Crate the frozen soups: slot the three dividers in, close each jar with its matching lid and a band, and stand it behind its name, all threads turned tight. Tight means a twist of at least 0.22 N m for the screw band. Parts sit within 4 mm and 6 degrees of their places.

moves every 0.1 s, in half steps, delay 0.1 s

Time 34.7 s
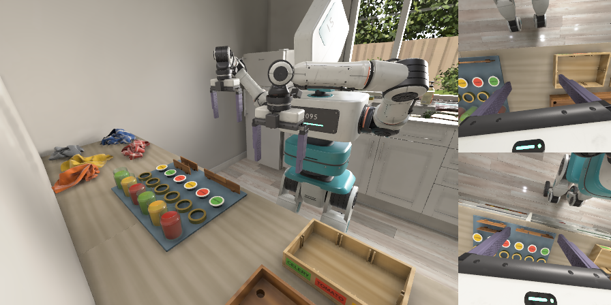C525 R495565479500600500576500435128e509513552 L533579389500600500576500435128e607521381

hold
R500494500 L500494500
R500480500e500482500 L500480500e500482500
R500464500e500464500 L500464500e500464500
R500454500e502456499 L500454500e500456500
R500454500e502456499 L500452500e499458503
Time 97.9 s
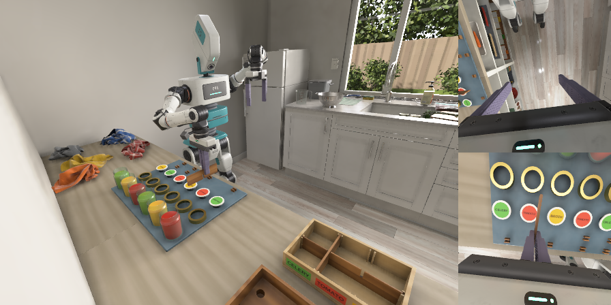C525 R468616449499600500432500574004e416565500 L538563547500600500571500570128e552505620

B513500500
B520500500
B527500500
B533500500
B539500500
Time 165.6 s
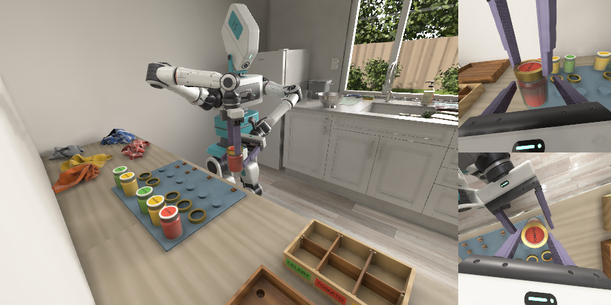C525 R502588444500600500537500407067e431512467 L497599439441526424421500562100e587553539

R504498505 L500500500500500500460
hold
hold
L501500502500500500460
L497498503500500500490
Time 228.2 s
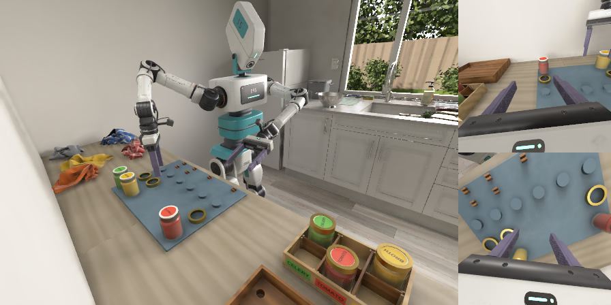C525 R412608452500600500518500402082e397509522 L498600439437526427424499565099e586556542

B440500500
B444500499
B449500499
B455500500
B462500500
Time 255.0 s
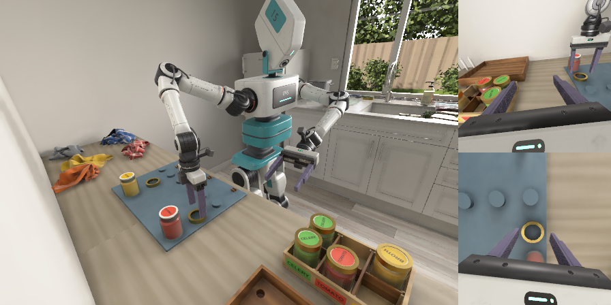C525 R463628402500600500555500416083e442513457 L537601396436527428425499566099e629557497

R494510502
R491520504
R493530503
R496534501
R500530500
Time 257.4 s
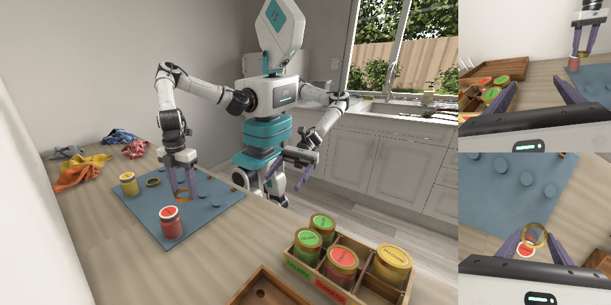C525 R451607392501600500591499458067e439516461 L537601396436527428425499566099e629557497

R459514460499470503500
R483518483499478503500
R493516494499488503500
hold
hold
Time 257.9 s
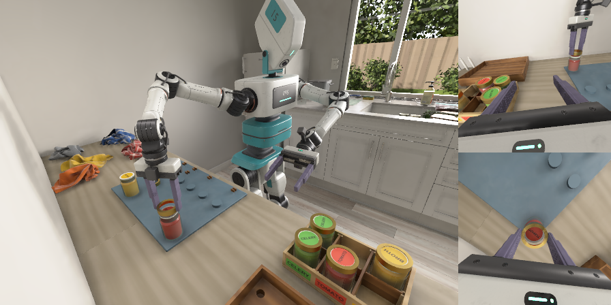C525 R443610384500600500598500479067e439521456 L537601396436527428425499566099e629557497

hold
R501510502
R501518502
R501520502
R500518500
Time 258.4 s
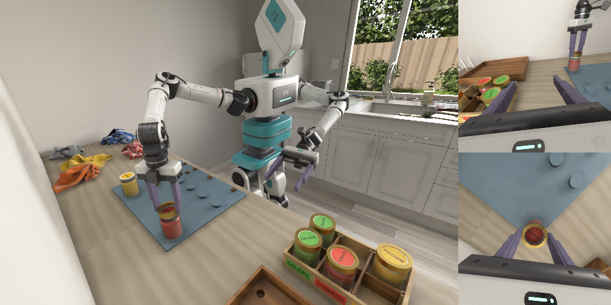C525 R443614385500600500598500478068e439521456 L537601396436527428425499566099e629557497

R500510500
hold
hold
R499504498500522500500
R499504498500550500500
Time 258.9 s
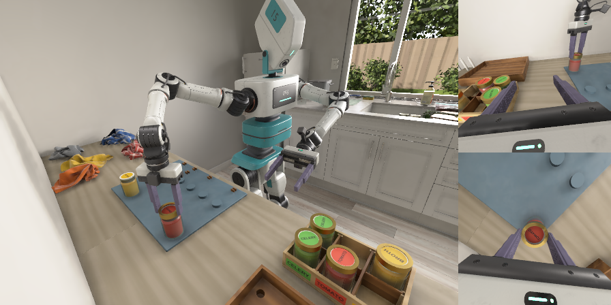C525 R443615385500600500596500472067e439521455 L537601396436527428425499566099e629557497

R498506501500576500500
R498506501499594498500
R498506501499602498500
R498506501500606500500
R499506503500606500500
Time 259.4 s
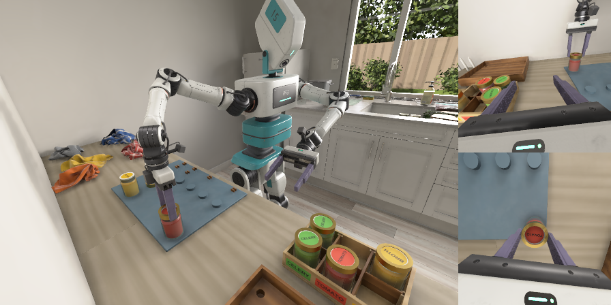C525 R443615385500600500540500408067e442517454 L537601396436527428425499566099e629557497

R499506503499604498500
R501506502499604498500
R501506502502606499500e513486490
R501506502500606500500
R501506502499604498500
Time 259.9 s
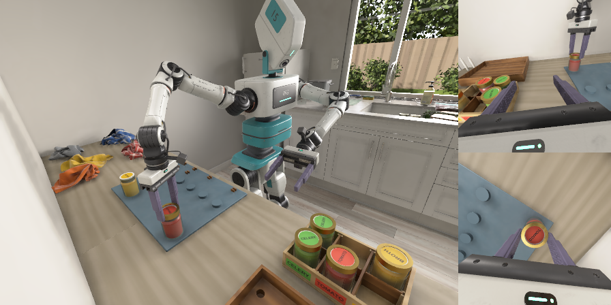C525 R443615385500600500444499417067e446511451 L537601396436527428425499566099e629557497

R501506502499604498500
R503506501500606500500
R503506501502606499500
R503506501502604499500
R503506501500604500500
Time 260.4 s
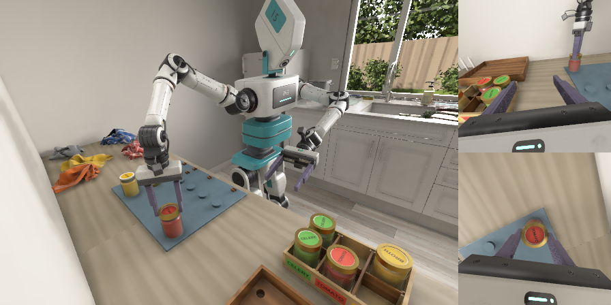C525 R443615386500600500400500502067e452506447 L537601396436527428425499566099e629557497

R504506500499606498500
R504506499501606497500
R504506499501604497500
R502506499499604498500
R502506499499606498500
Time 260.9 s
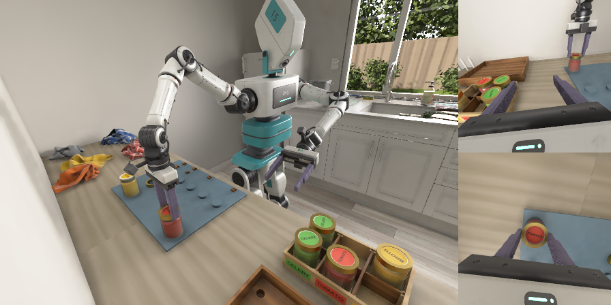C525 R443616385500600499447500585067e461501441 L537601396436527428425499566099e629557497

R502506499501606497500
R502506499502606499500
R502506499500604500500
R502506499500604500500
R502506499499606498500
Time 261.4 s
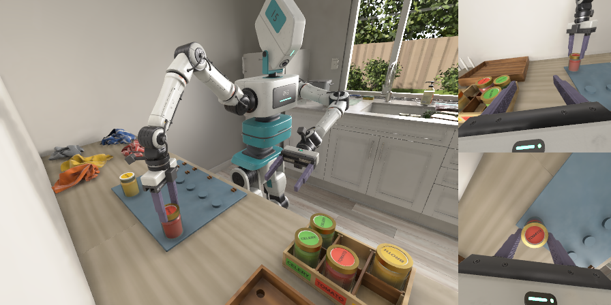C525 R443616385500600500552500585067e472499434 L537601396436527428425499566099e629557497

R500506500499602498500
R500506500500588500500
R500506500500568500500
R502506499500538500500
R503506501500514500500
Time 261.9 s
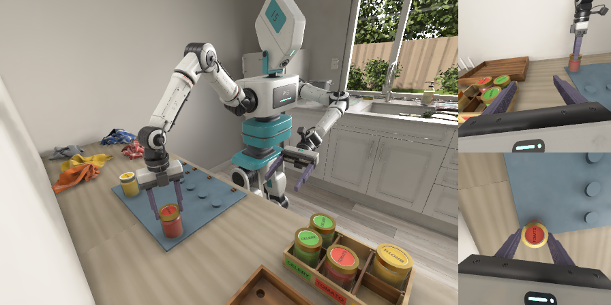C525 R443616385500600499591500541067e479499429 L537601396436527428425499566099e629557497

hold
hold
R503494501502488499500
R504482500502474499500
R519466499500452500500
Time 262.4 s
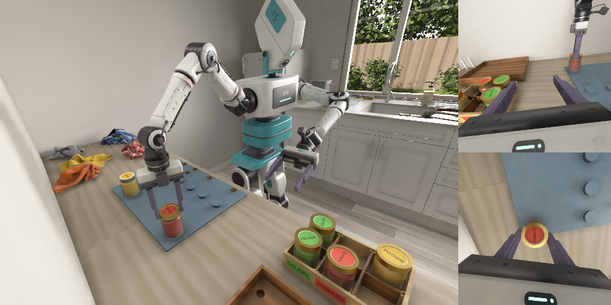C525 R443615385500600500588500548067e479498430 L537601396436527428425499566099e629557497

R539460500500432500500
R564464499500418500500
R583468498500406500500
R592472500502402499500e486476540
R595474501501402497500e450490548
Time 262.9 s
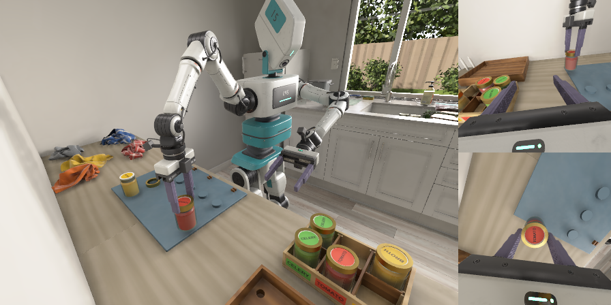C525 R462606385499600501525499597067e479490439 L537601396436527428425499566099e629557497

R592474498499400496500e427508544
R591474496499400496500e418528532
R591474496499402498500e437536514
R591474496499402498500
R592476498499400498500
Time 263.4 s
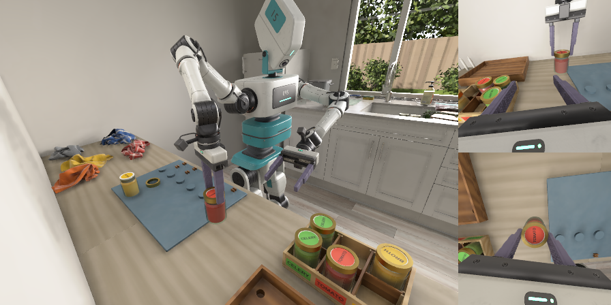C525 R488599384500600501434499576067e464495445 L537601396436527428425499566099e629557497

R594476499499400498500
R594476499499402498500
R594476499499402498500
R594474498499400498500
R591474501501400497500
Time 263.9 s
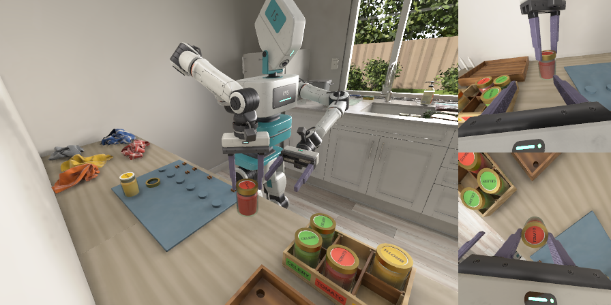C525 R513593384499600500401499488067e466501436 L537601396436527428425499566099e629557497

R583478508501402497500
R574484518499402496500
R562488532499400496500
R549494543499400498500
R543496550502400499500
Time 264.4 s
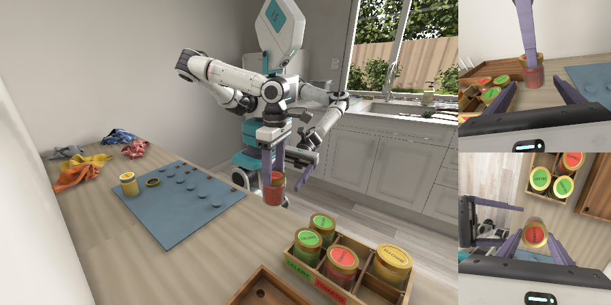C525 R532590390500600500453500412067e470505429 L537601396436527428425499566099e629557497

R541496549502402499500
R538496543502410499500
R532498537499424498500
R523498525499446498500
R515496516500466500500 L500500500500500500460
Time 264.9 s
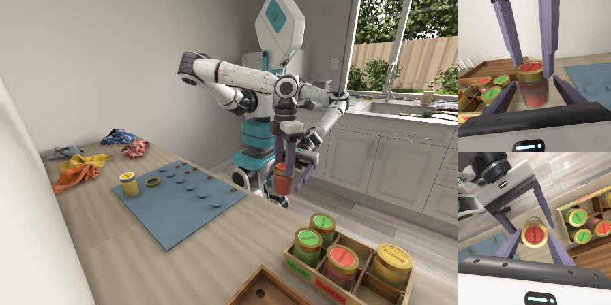C525 R541589401500600500528500404067e472507427 L537601396436527428425499566099e629557497

R507498508502484499500 L500500500500500500460
R501500504 L501500502500500500460
hold
hold
L500498500500500500460
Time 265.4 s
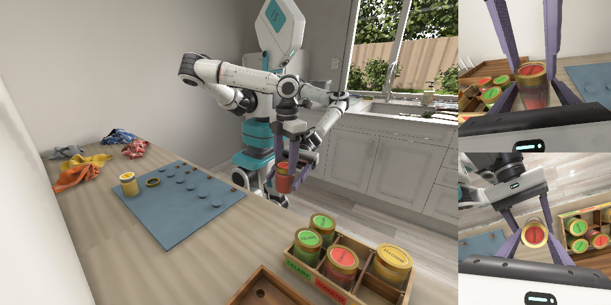C525 R542590402501600501535501406067e472507426 L537601396436527428425499566069e629557497

L500498500500500500460
L498498501500500500490
L498500501500500500490
L498500501500500500490
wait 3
R502498499500528500500
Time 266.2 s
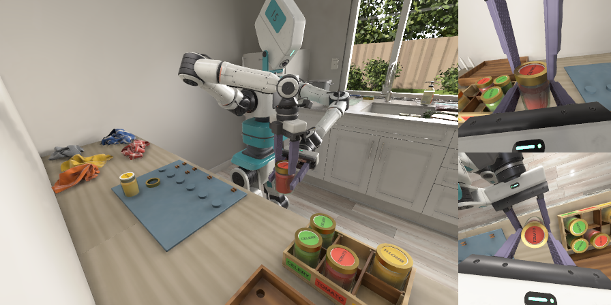C525 R542590402500600501535501406067e472507426 L537601396436527428425498566069e629557497

R501498502500556500500
R501498502498576501500
R501498502498590501500
R503498501500598500500
R503498501500598500500
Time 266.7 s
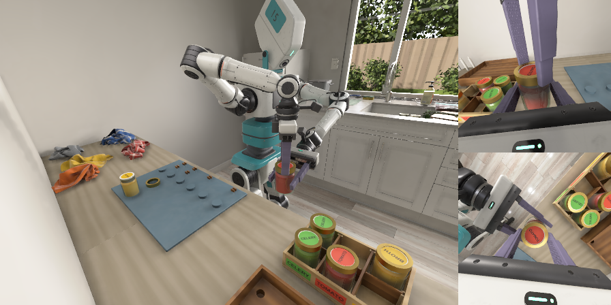C525 R542590403500600501462501408067e476501430 L537601396436527428425498566069e629558497

R501498502500598500500e514476514
R501498502500598500500e510484509
R503498501500598500500e505496502 L500500500
R503498501500598500500e501504497
R502498499500598500500e503498501
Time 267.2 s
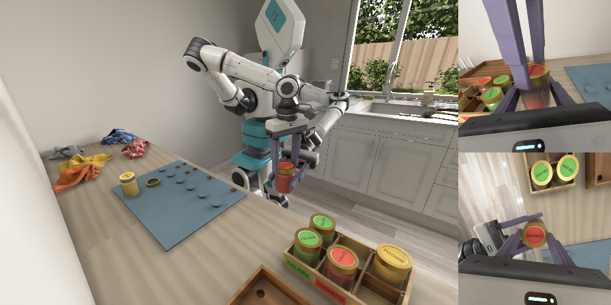C525 R543590403501600501403501477067e478497432 L537601396436527428425498566069e629558497

R502498499500598500500e504500499
R502498499501598502500e500504496
R502498499501594502500e504500499
R502498499500582500500e504500500
R503498501500568500500e502500499
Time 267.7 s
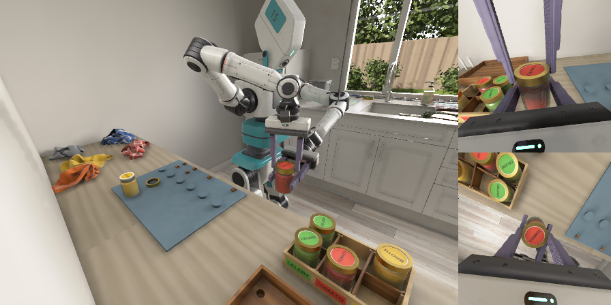C525 R543590403500600501420500559069e478497431 L537601397435527429426498567069e629559497

R503498501500552500500
R502500499500532500500
R500500500499516498500
hold
hold
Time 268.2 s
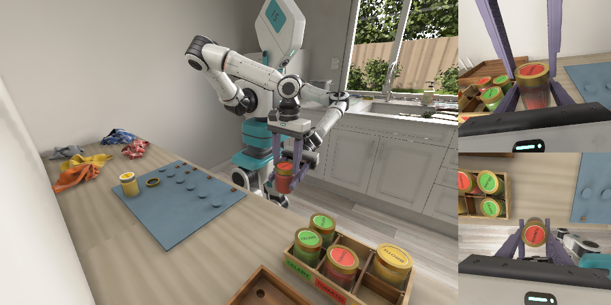C525 R543590403500600501438500579067e479496432 L537601396436527428425499566069e629558497

hold
R502500499500518500500e493514492
R502500499500534500500e492514490
R502500499499528498500
hold
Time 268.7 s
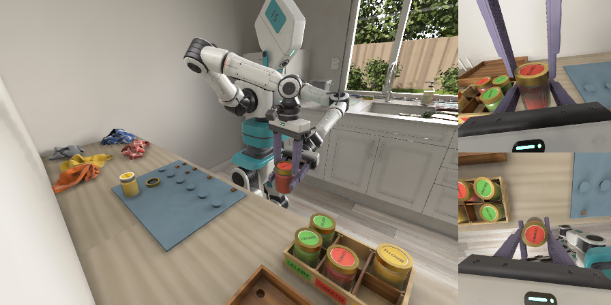C525 R543590403500600501450499587069e478498431 L537601396435527429426499567069e629558497

hold
hold
B501500500
B509500500
B522500500
B530500500
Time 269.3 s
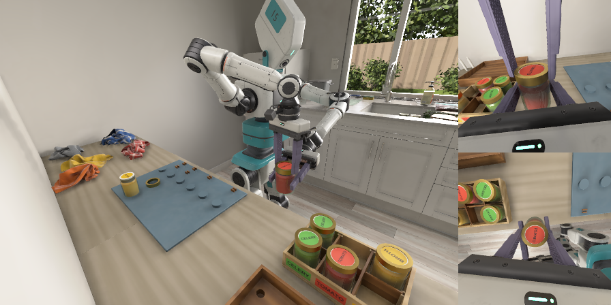C525 R545589401501600500451500587068e481498428 L539600395436527428425499567069e632558494

B526500500
B513500500
hold
hold
hold
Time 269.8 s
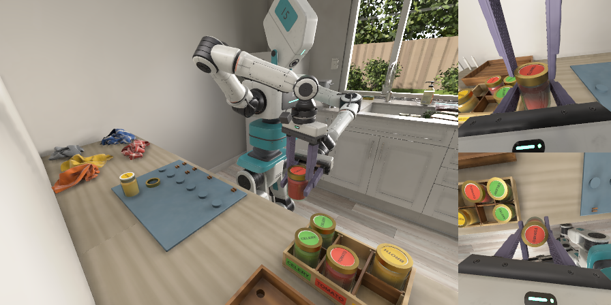C525 R551590395501600501451500587068e486498423 L545601388436527428425499567069e637558489

hold
hold
hold
R500498500498500501500 L500500500500500500531
R500498500 L500500500
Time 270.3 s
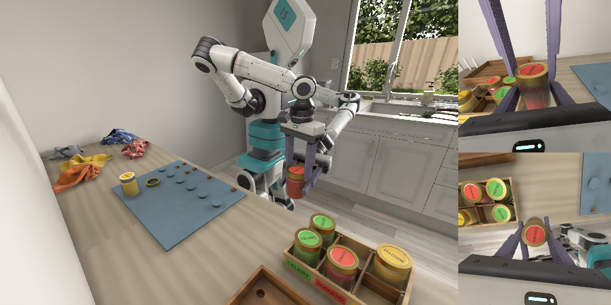C525 R551590395500600501451500587068e486498423 L545601388436527428425499567069e637559489

hold
R497498499498498501500
R492496490498488501500
R484494481500476500500
R470492467500458500500
